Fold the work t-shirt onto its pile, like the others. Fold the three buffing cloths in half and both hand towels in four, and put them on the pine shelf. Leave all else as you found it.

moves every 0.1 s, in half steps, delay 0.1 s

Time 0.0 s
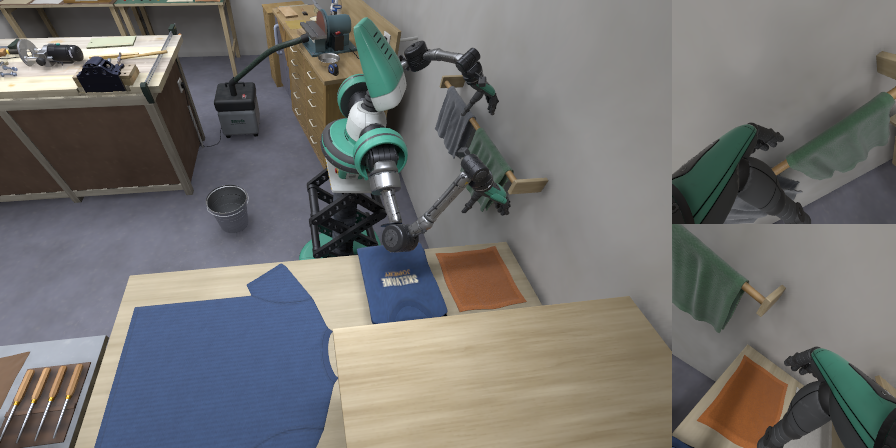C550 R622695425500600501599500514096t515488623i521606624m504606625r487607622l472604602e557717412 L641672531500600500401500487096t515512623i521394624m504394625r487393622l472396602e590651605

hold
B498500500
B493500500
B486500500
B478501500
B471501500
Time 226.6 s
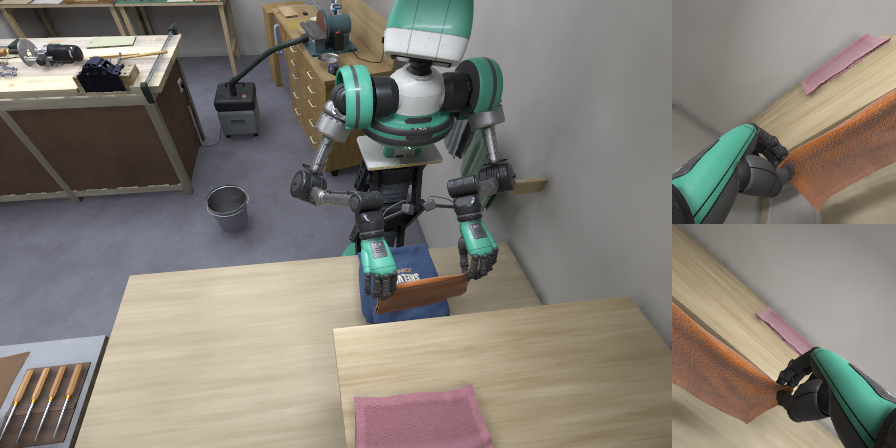C550 R533682344506596474523473406000t514546621i522560625m504561625r487555622l472557610e480685438 L587682357506596474478527594000t519454622i520438626m503443625r487447621l473445609e635680445

hold
hold
R500500500
hold
hold
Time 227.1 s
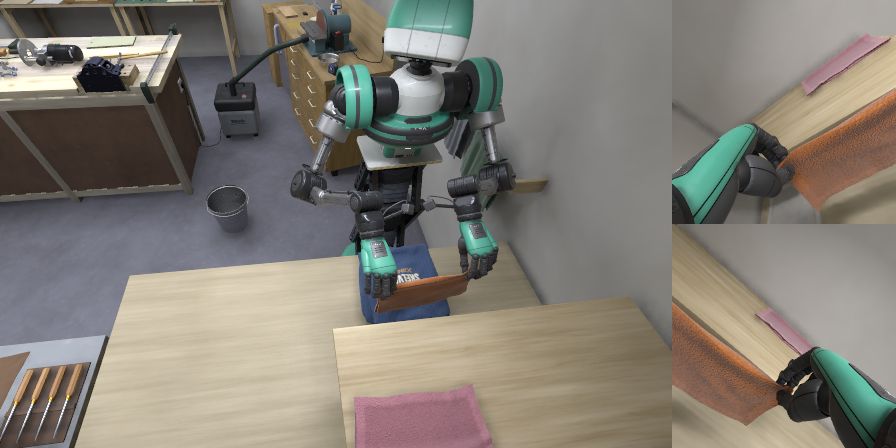C550 R533682344506596474523473406000t514546621i522560625m504561625r487555622l472557610e480685438 L587682357506596474478527594000t519454622i520438626m503443625r487447621l473445609e635680445

hold
hold
hold
R513500501 L513500501e520494501
R528500503497502499500 L528500503497502499500e533496507
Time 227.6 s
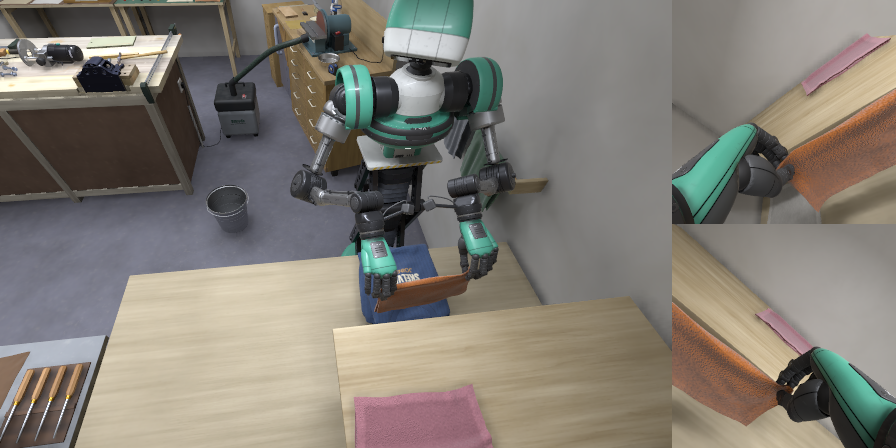C550 R533682344506596474523473406000t514546621i522560625m504561625r487555622l472557610e480685438 L587682357506596474478527594000t519454622i520438626m503443625r487447621l473445609e635680445

R547500505497504499500 L547500503e540502517
R560502504497504499500 L560502501497504499500
R565502501497504499500 L567502497497504499500
R562504500497504499500 L565504493497504499500
R561504498494504499500 L563504490496504501500
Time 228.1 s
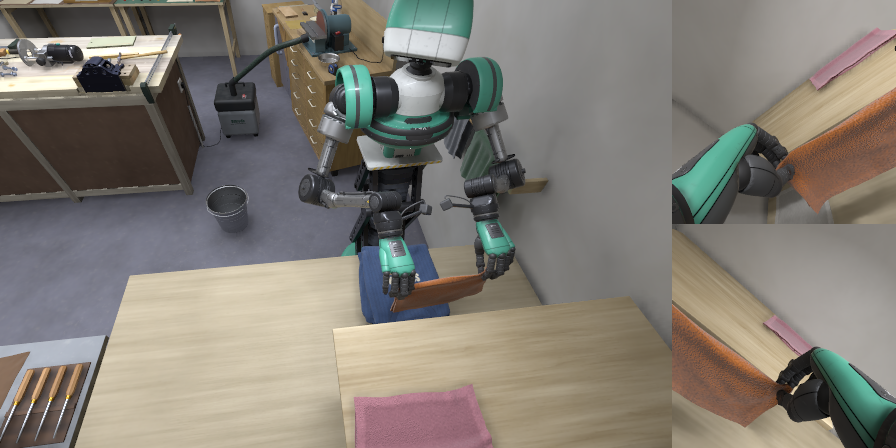C550 R545682345506596471520471406000t514546621i522560625m504561625r487555622l472557610e488687435 L599682357506596472480529594000t519454622i520438626m503443625r487447621l473445609e646680450

R559506495494504499500 L561502487494504499500
R557504492496504498500 L560502482496504498500
R557504489497504499500 L560504478496504498500
R558504486494504499500 L559504473494504499500
R554506484494506499500 L558506472496504501500
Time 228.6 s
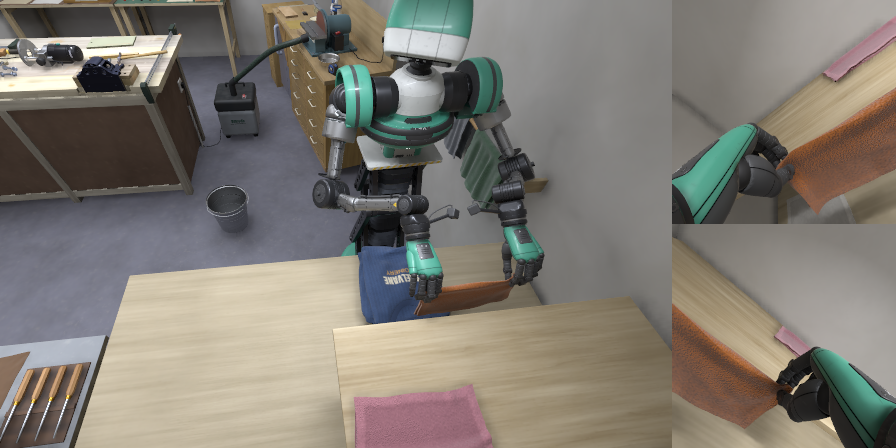C550 R562683343505595468516467407000t514546621i522560625m504561625r487555622l472557610e500687432 L616683352506595468485533593000t519454622i520438626m503443625r487447621l473445609e655679456

R551508479492504498500e531490485 L553506468493504500500e524488511
R549508473490502499500e516480477 L551506464489502498500
R545508466489502498500e511476473 L546506460487502499500i500519493
R540508459489502498500e509472470 L541506456487502499500
R531508453489502498500e510470472 L534506449489502498500
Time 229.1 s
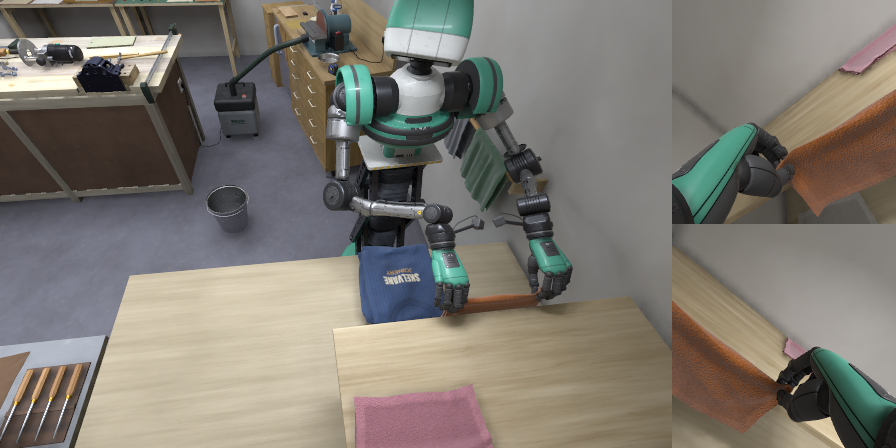C550 R576685336505592461513460409000t514547621i522560625m504561625r487555622l472557610e508683426 L630685343505592461488539591000t519454622i520438626m503443625r487447621l473445609e660676458

R523504447489502498500e509466470 L526506445487502499500
R515504442486500497500e511470476 L515504442487500499500
R508504440486500497500e515478483 L508504440484500498500m501506497
R503502438486500497500 L505502439484500498500
R504504440486500497500 L507502438486500500500
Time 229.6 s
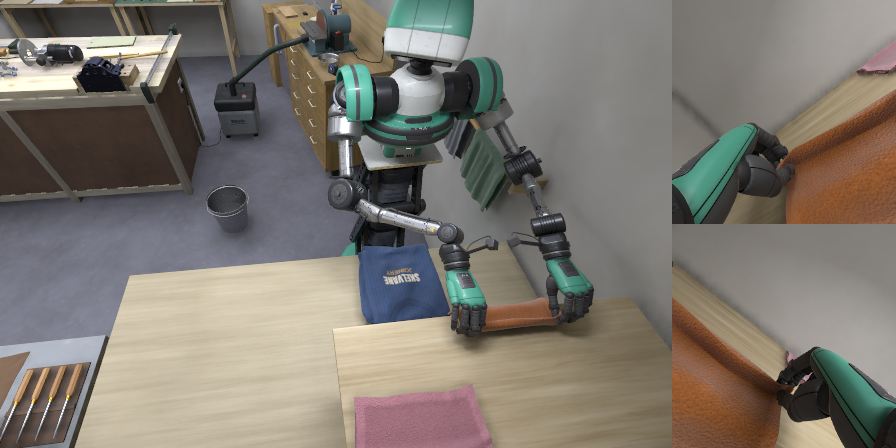C550 R583687321506587451511451414000t514547621i522560625m504561625r487555622l472557610e512675419 L637687327506587451490550586000t520454622i521438626m503444624r487447621l473445609e656674452

R505502439484500498500 L507500438487500499500
R505502439484500498500 L508502440486500497500
R504502437486500497500 L508502440484498498500
R503500438489500498500 L505500442487498499500
R501500451490500499500 L503498453490500499500
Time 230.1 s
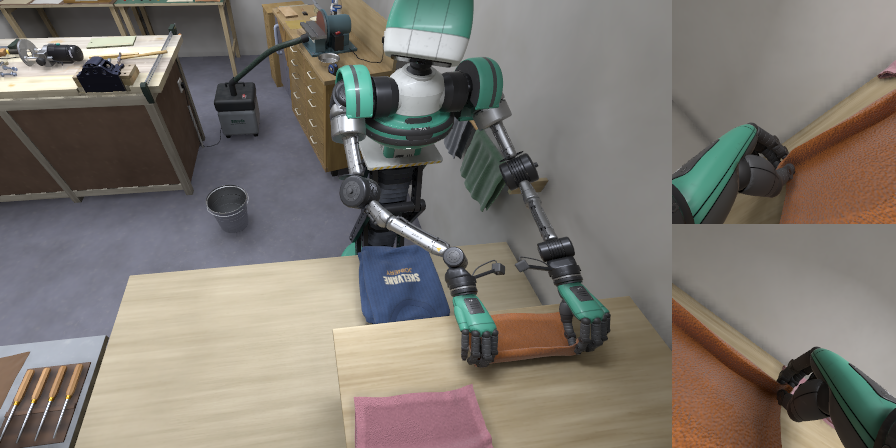C550 R585688304507580440510440421000t514547621i522560625m504561625r487555622l472557610e521668416 L640688310507580441490560580000t520454622i521438626m504444625r487447621l473445609e647670442

R499500465492500498500 L501498466492500498500
R498500482 L501498483e487482484
Le499492496
hold
hold
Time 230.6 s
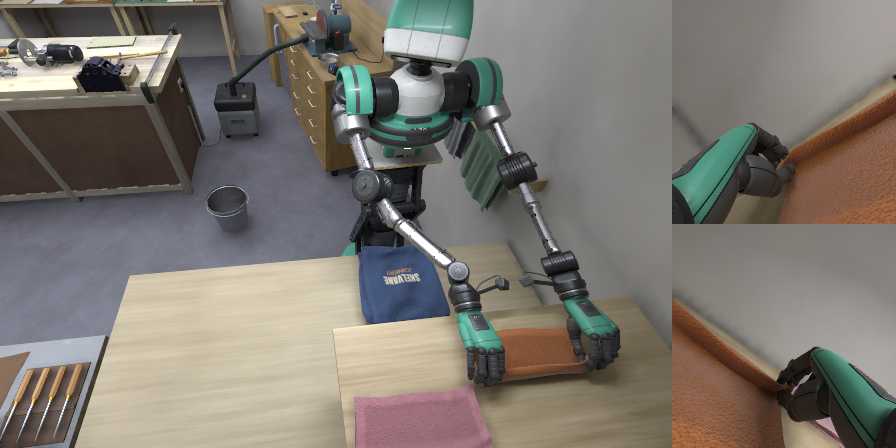C550 R586688296508577436510436424000t514547621i522560626m504561625r487555622l472557610e528662414 L640688302508577436491564576000t520454622i521438626m504444625r487447621l473445609e641664436

hold
hold
hold
Re496508498 Le504508499
R498498501e495514496 Le507514500
Re495520496 L501498502e510518501
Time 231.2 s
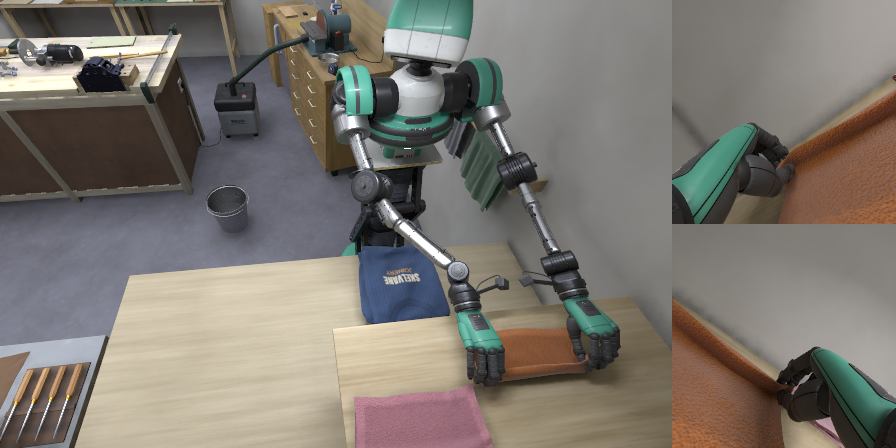C550 R586688296508577436510436424000t514547621i522560626m504561625r487555622l472557610e528662414 L640688302508577436491564576000t520454622i521438626m504444625r487447621l473445609e641664436

Re494518494 Le510518501
R500496500e494522494 Le509520499
Re494526494 Le511524498
Re493528493 Le513526498
Re493530493 Le512528497
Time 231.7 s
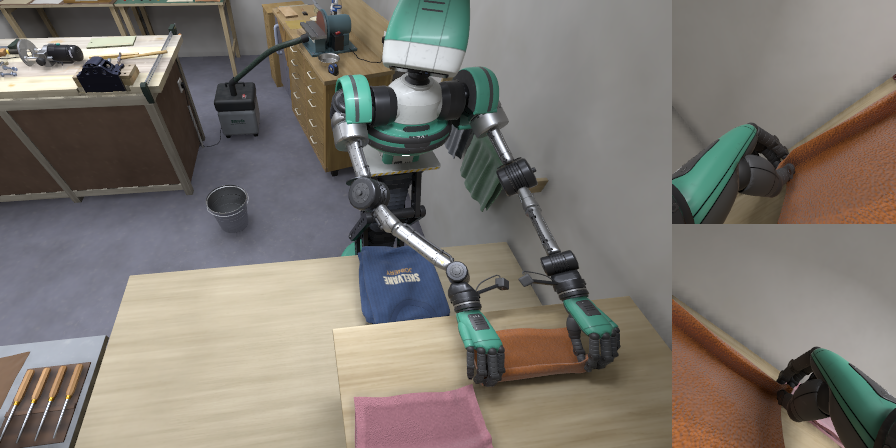C550 R586688296508577436510436424000t514547621i522560626m504561625r487555622l472557610e526668413 L640688302508577436491564576000t520454622i521438626m504444625r487447621l473445609e643670436

Re492532491 Le512530497
Re493532490 L500496500e514530496
R500496500e493534490 L498496501e514532496
Re495534489 Le513532494
Re495536489 Le510534493
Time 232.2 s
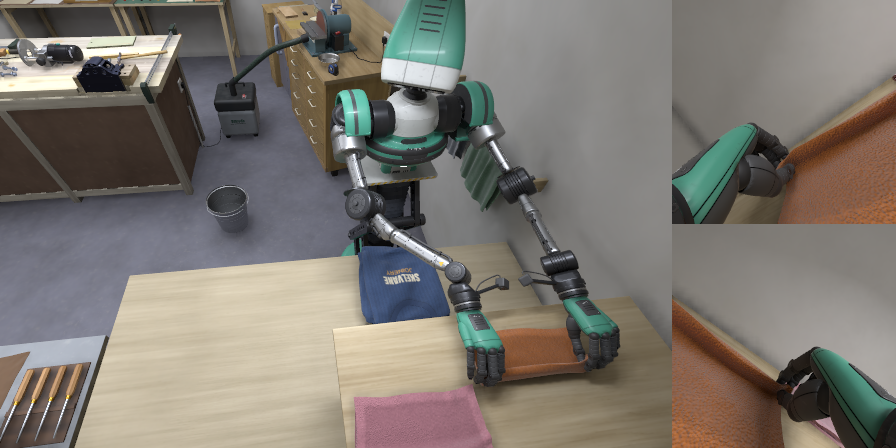C550 R586687296508577436510436424000t514547621i522560626m504561625r487555622l472557610e524677410 L640687302508577436491564576000t520454622i521438626m504444625r487447621l473445609e647678435

Re495534489 Le510532493
Re497532488 Le512530492
Re497532488 Le512532492
R498498501e497534488 Le509534492
Re498534487 L501498502e509532492
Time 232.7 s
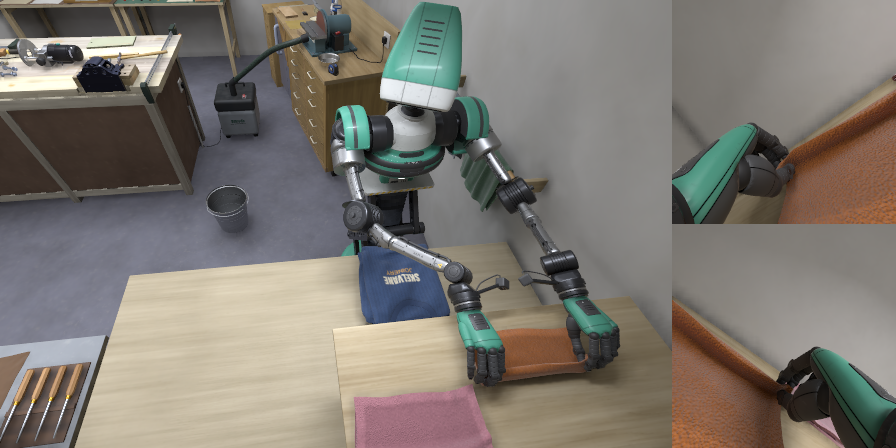C550 R586687296508577436510436424000t514547621i522560626m504561625r487555622l472557610e523687407 L640687302508577436491564576000t520454622i521438626m504444624r487447621l473445609e650687433

Re498530487 Le511530491
Re500530486 L501500502e508530490
Re500530486 Le507530488
Re500528486 Le507528488
Re501526487 Le505526489
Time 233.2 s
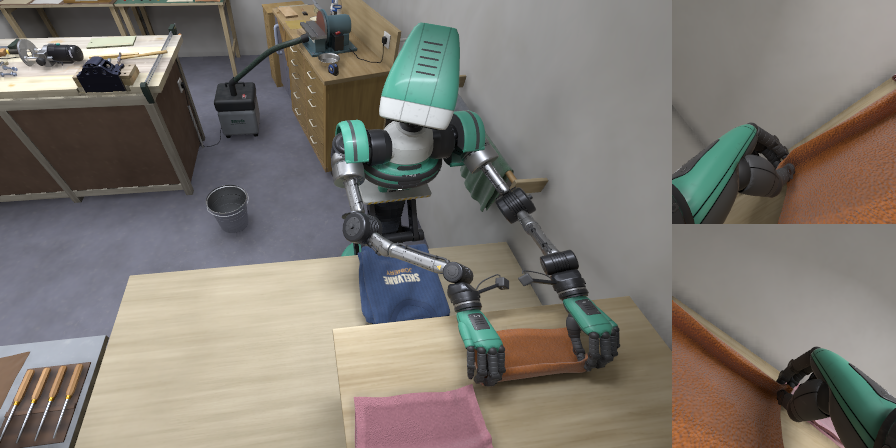C550 R586687296508577436510436424000t514547621i522560626m504561625r487555622l472557610e523695403 L640687303508577436491564576000t520454622i521438626m504444624r487447621l473445609e652695430

R500500500e501522490 L500500500e506522491
Re501518490 Le504520492
R498502501e500516493 Le503518493
Re500514493 Le503514493
hold
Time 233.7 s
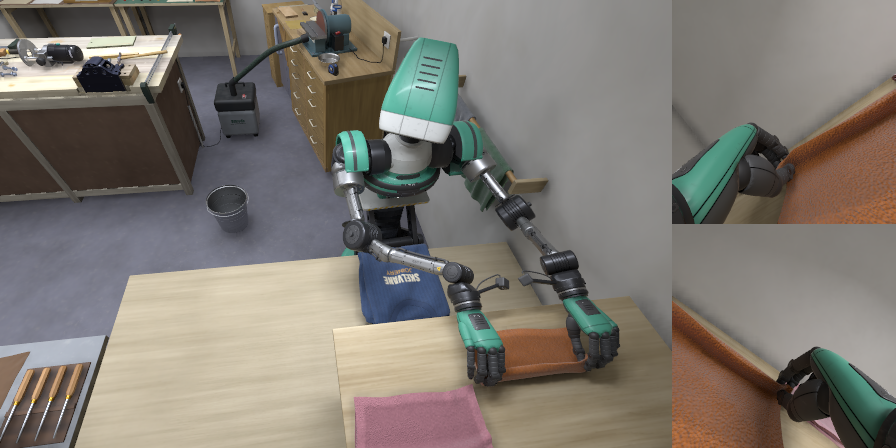C550 R586687296508577436510436424000t514547621i522560626m504561625r487555622l472557610e523701400 L640687302508577436491564576000t520454622i521438626m504444624r487447621l473445609e653701427

R500504500e502510496 L500504500e503510498
Le502508499
L501506502
hold
hold
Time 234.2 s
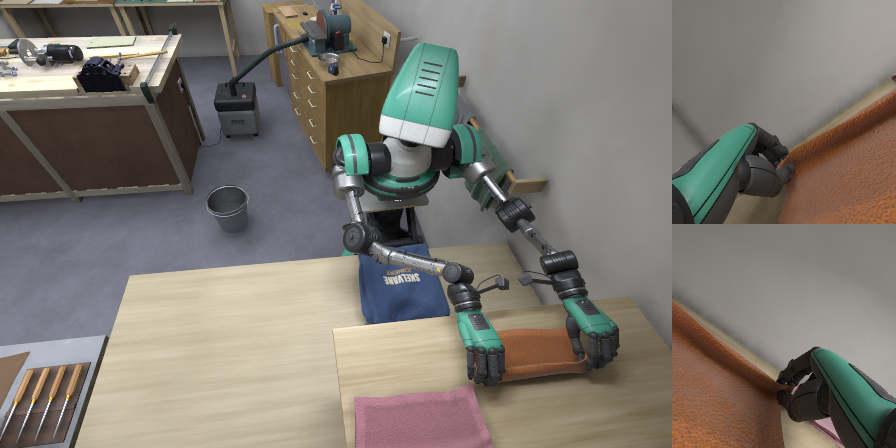C550 R586687296508577436510436424000t514547621i522560626m504561625r487555622l472557610e524703399 L640687302508577436491564576000t520454622i521438626m504444624r487447621l473445609e653703426

hold
hold
R501502490498502501500 L501502490498500501500
R501502480497502499500 L503502479496500501500
R504502469494500499500 L505502468494500499500
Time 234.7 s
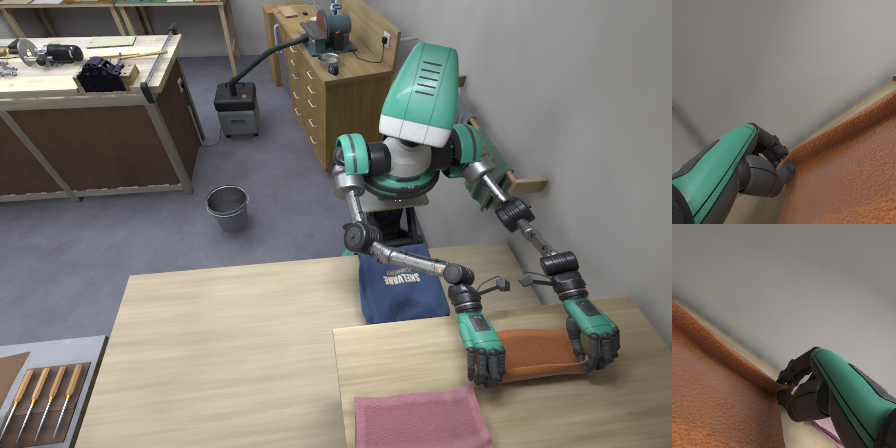C550 R586687294507576435509435425000t514547621i522560626m504561625r487555622l472557610e524703399 L640687301508576436491565576000t520454622i521438626m504444624r487447621l473445609e653702426

R504504462494500499500 L505504461494500499500
R503504457493500500500 L506504458493500500500
R505504456493500500500 L506502458493500500500
R508502457493500500500 L508502457493500500500
R507502460492500498500e539440505 L506500458493500500500
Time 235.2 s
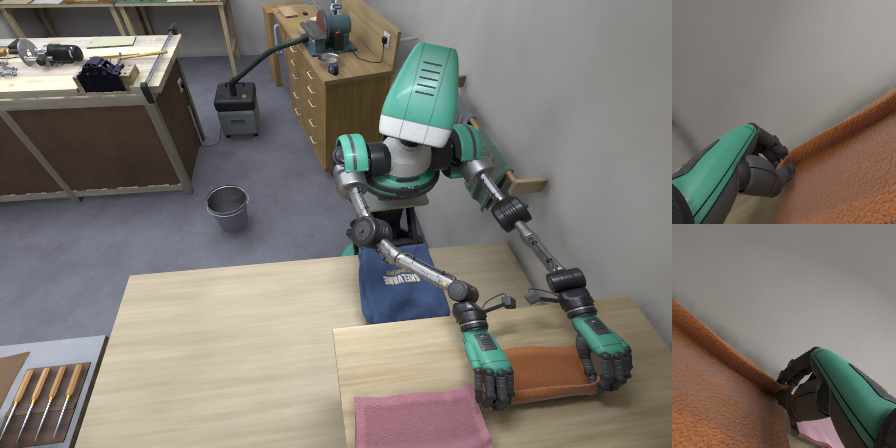C550 R587688283508573432509431428000t514547621i522560626m504561625r487555622l472557610e530695399 L642688290508573432491569572000t520454622i521438626m504444624r487447621l473445609e646697421

R504502466e545432514 L504502466493500500500
R497500478494502499500i498483494e547440517 L502500477494500499500
Re530468514 L502502489
Rr500499500
Rm500491496
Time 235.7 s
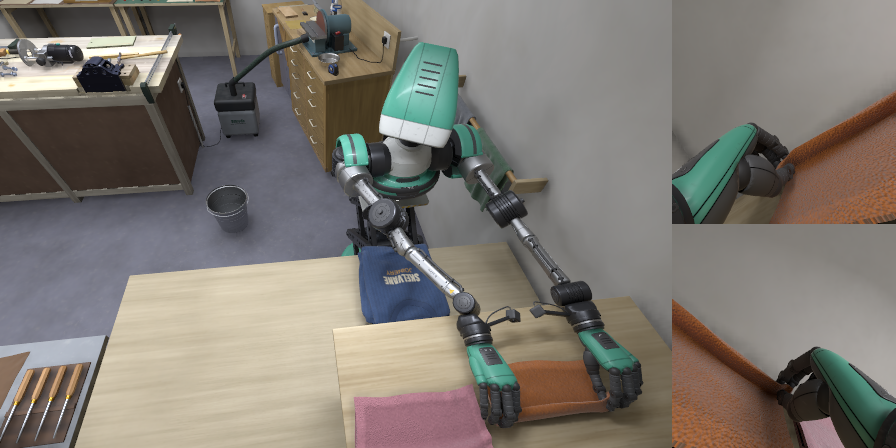C550 R588688277508569428508428431000t514547621i523560626m504561625r487555622l472557610e541681402 L643688283508570429492572569000t520453622i521438626m504444624r487447621l473445609e636686418

Rt504520490
L502500499
Ri497483493 L502498499
R498498501l500499500
Rt504515493i498485495m500492497r500501500l501500500e508492502 Lt498485493i499517494m501505498
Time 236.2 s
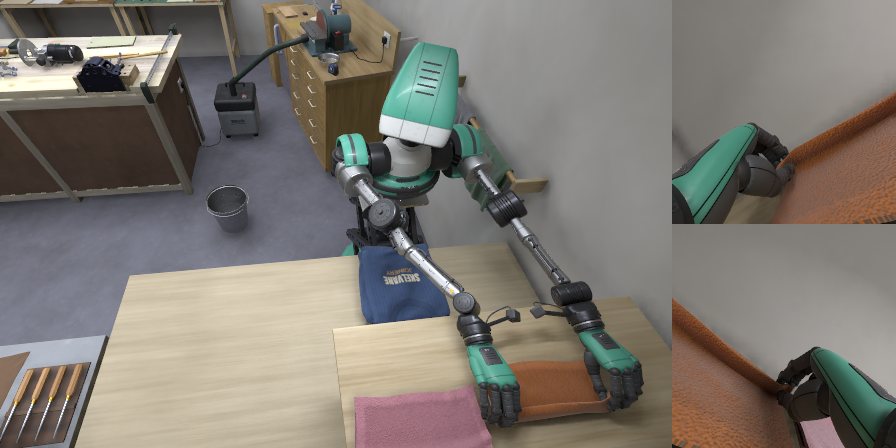C550 R588688277508569428508428431000t514547621i522560626m504561625r487554622l472557610e541681403 L643688283508570429492572569000t520453622i521438626m504444624r487447621l473445609e636686418

R497498499t502502499i499492497m500495498r500503500l500503500 L500496500t496498499i499510497m500501499r500497500l500497500
Rt502490503i499498500m500497500r500505500l500505500 Lt495509502i500504499m500498500r500494500l500494500
R498498501t501488503i499499499m500498500 L501496502t495511502m500498500
R500496500t502486503i499501500m501500500r500505500l500504500 Lt495513502i500501499m500495501r500495500l500495500
R500496500500498500500i499500499m501500500r500501500l500501500 L500494500t497510502i499500500m500497501r500498500l500498500
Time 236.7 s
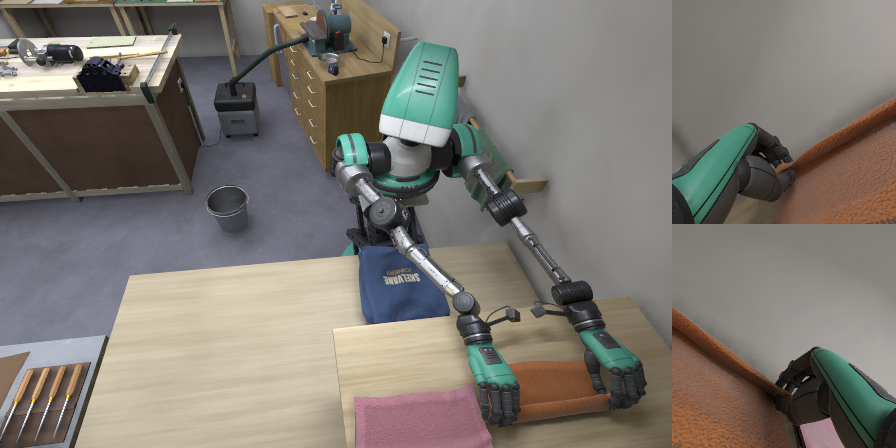C550 R588688277508569428508428431007t515538624i521559626m504559625r487559622l472561610e542680403 L643687283508570429492572569007t516463624i521441625m504442625r487441621l473439609e635685418

R501496502t501489501i499503500m500503500r500504500l500504500 Lt499507501i500496500m500496501r500496500l500496500
Rt500492501i500501500m500501500r500501500l500501500 L500494500t500501500i500498500m500499500r500498500l500498500
R500496500t500489500i500504500m500505500r500504500l500505500e492506496 L500496500500498500500t501501500i500496500m500497500r500496500l500496500
R498498501t500492500i500502500m500502500r500502500l500502500 L500496500t501499500i500499500m500499500r500499500l500499500
R498498501t500490500i500504500m500505500r500505500l500505500 L500498500t500503500i500496500m500496500r500496500l500496500
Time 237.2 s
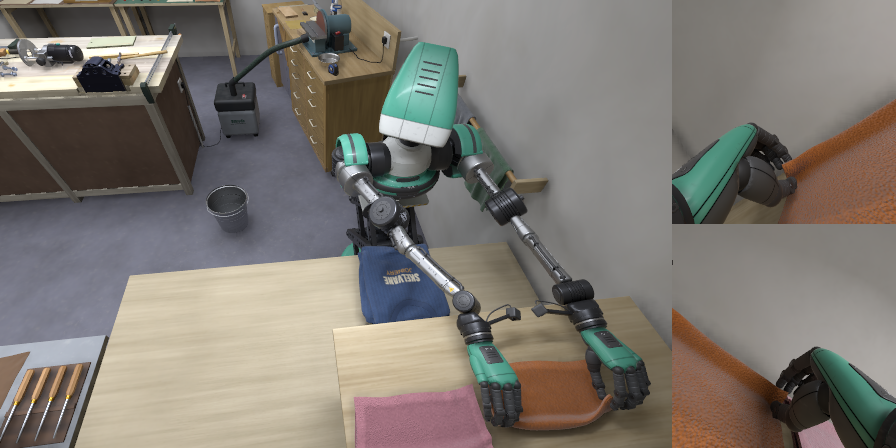C550 R588686277508569428509428431019t516528624i521563625m504563625r487563622l472565610e541679403 L643686283509570429491572569018t515470625i521437625m504437625r487436621l473434609e635684417

R500498500m500503500r500503500l500502500e516486506 L499494498t500501500i500499500m500499500r500499500l500499500
Rt499490500i500504500m500504500r500504500l500504500 L500494500t500504500i500495500m500496500r500495500l500495500
Rt498492500m500503500 L501494502t500501500i500499500m500499500r500499500l500499500
R500502500501500502500t499492500i500503500m500503500r500503500l500503500 L500498500t500504500i500496500m500496500r500496500l500496500
R499502498t499493501
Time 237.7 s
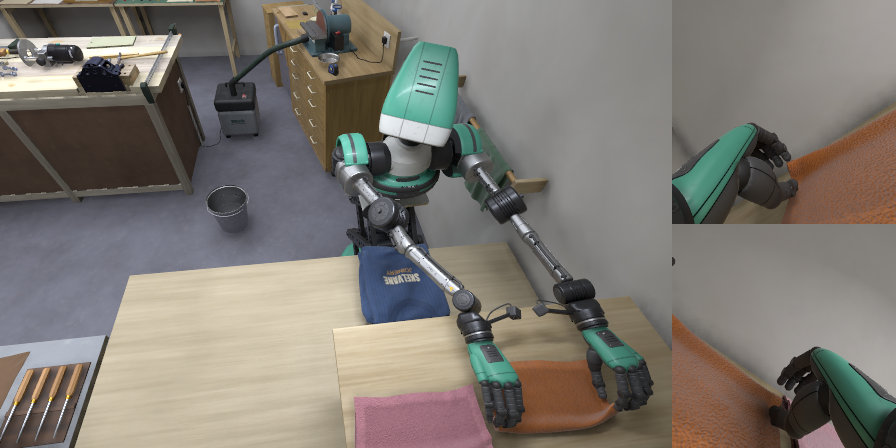C550 R588686277508569428509428431030t515523623i521568625m504568625r487568622l472570610e541680403 L643685283509570429491572569025t515473625i521433625m504433626r487432621l473430609e633682417

hold
Rt499494501
Rt498495501
hold
Rt498496502
hold
Rt499496501
Rt499497501 L499500498
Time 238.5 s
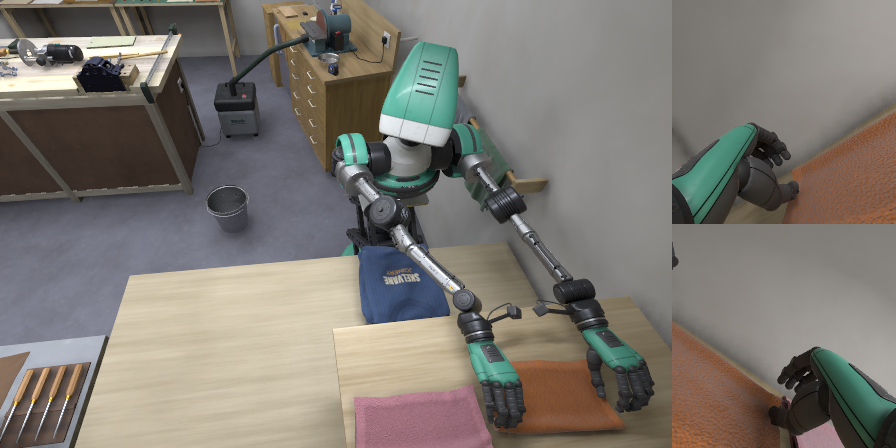C550 R588685277508570429509428431032t515523625i521569625m504570625r487570622l472571610e542678403 L643685283509570429491572569030t515476625i521431625m504431626r487430621l473428609e633681417

Rt499497500 L498502497
hold
hold
Rt499497500
R499498498502500499500t499496500i500501500l500501500 L501494502
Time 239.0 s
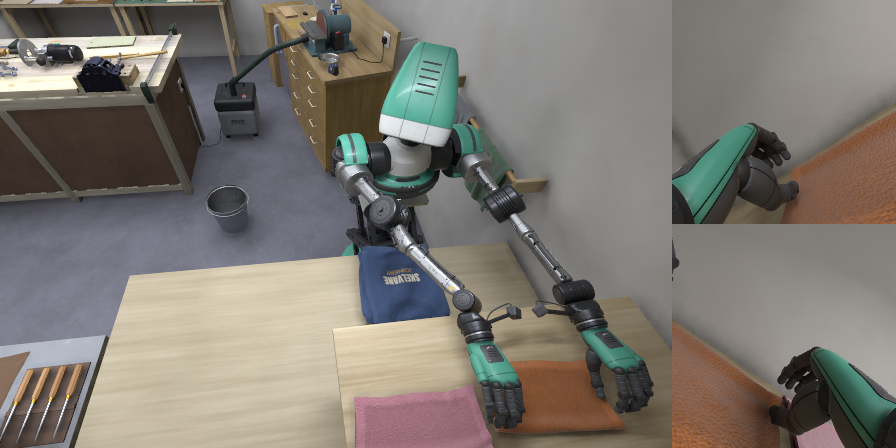C550 R588686277508570429509428431031t515523625i521569625m504570625r487570622l472571610e542678403 L643685283509570429491572569030t515476625i521431625m504431626r487430621l473428609e632680417

R498486501e489502495 L502482506
R498472508503500501500t499495500i500502500m500502500r500502500l500503500 L502472513504500499500t500502500i500498500m500498500r500498500l500498500
R497454521506500501500 L497454528506502501500
R494452535509500499500t500497500i500504500m500505500r500505500l500504500e450510482 L497456543508500502500t500503500i500497500m500497500r500497500l500497500
R494458545512500500500t501499500i500504500l500504500e446510483 L498460552513500501500t500505500i500496500m500496500r500496500l500496500
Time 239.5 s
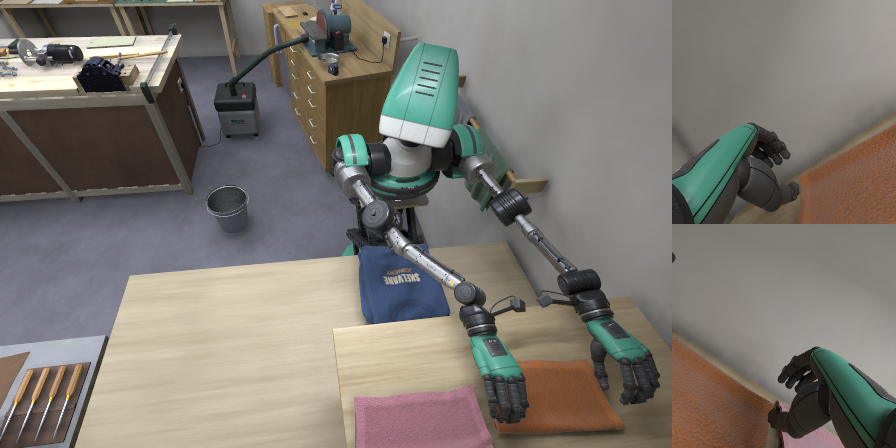C550 R587679280508572432508431428038t514519625i521571625m504571626r487572622l472574610e536680401 L642679287508572431491569571033t515477625i521429625m504429626r487428621l473426609e638684418

R491472549513500501500t501499500i500504500m500504500r500504500l501504500 L495470551513500501500t500503500i500497500r500497500l500497500
R491484542510500501500t501499500i500503500m500503500r500503500 L496486541510500501500t500504500i500496500m500496500r500496500l500496500
R494490528506500501500 L496492527507502500500
R497496514 L499498513
hold
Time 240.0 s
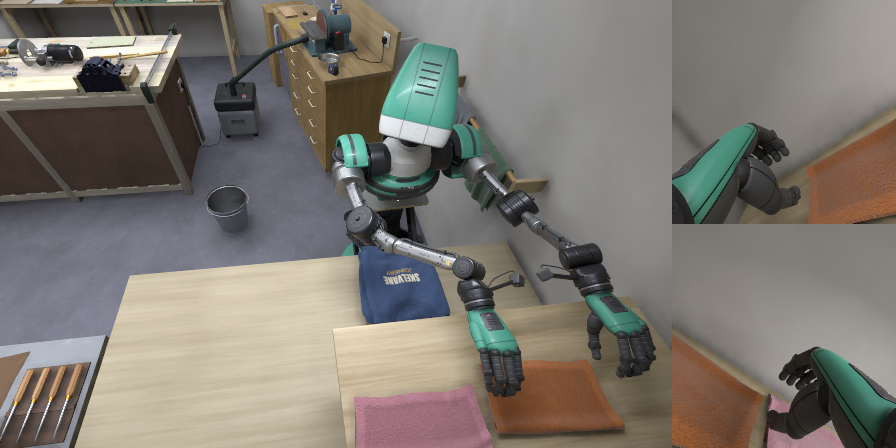C550 R585674290508577437509437423044t515517625i521576625m504577626r487577622l473579610e525684397 L642673297508577437491563577044t514482625i521423625m504423626r487423621l472421609e647689421

hold
hold
R500498500
hold
B500494498
B499481495
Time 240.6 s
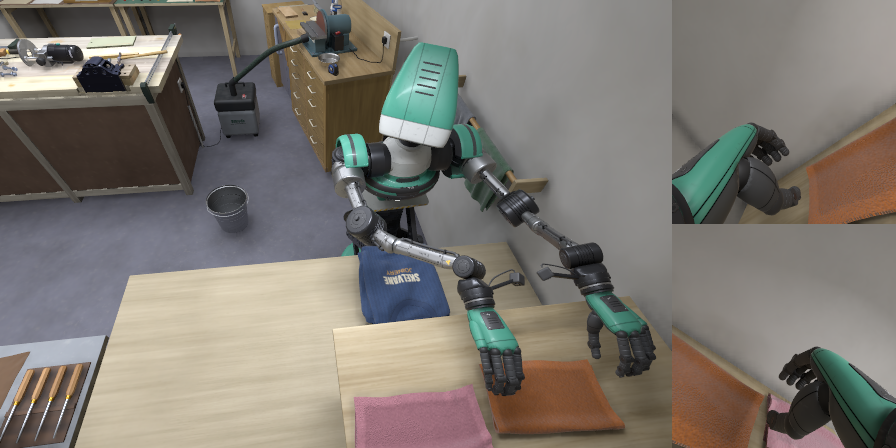C550 R585673291507578437509437423045t515517625i521577625m504577626r487577622l473579610e525684397 L642673298508578437491563577044t514483625i521423625m504423626r487423621l472421609e648689421

B499467492
B498456489
B498451487
B498452487
B498459489
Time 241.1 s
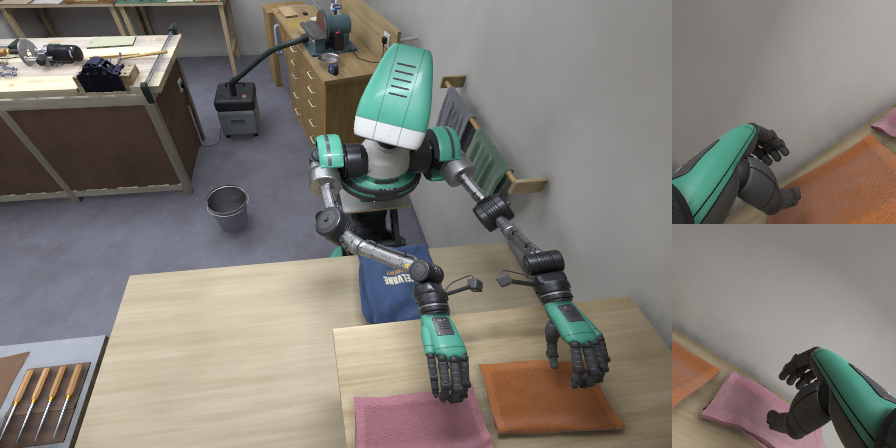C550 R555673287505578437506437423045t515517625i521577625m504577626r487577622l473579610e503684396 L612673292505578437494563577044t514483625i521423625m504423626r487423621l472421609e627689416

B499470493
B500484496
R511498502501500502500
R510500501
hold
